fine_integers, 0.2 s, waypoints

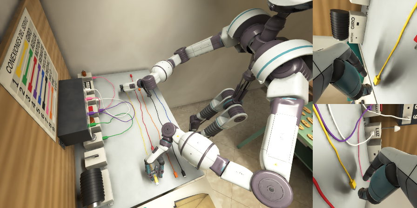R 762 -135 49, 35 -68 -65, 91 42 4, 11, tips 21 36 153, 23 80 155, 9 55 93. L 524 514 48, -25 72 -65, -93 -36 -4, 11, tips 21 -36 153, 23 -80 155, 9 -54 93. Base. Camera 647 699 869, -12 -64 -76, -99 2 14
76164,-13464,4859,12749,19555,-5401,1147,2126,3563,15328,2304,8020,15509,877,5480,9288,52377,51367,4838,-20436,13757,9091,1101,2149,-3589,15320,2309,-8016,15484,881,-5444,9300,0,0,0

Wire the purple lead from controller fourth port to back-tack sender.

76122,-13477,4684,12633,19623,-5405,1153,2139,3559,15326,2262,8033,15503,873,5427,9197,52333,51323,4682,-20453,13763,9062,1125,2216,-3641,15317,2297,-8002,15483,798,-5425,9277,-23,-5,-4
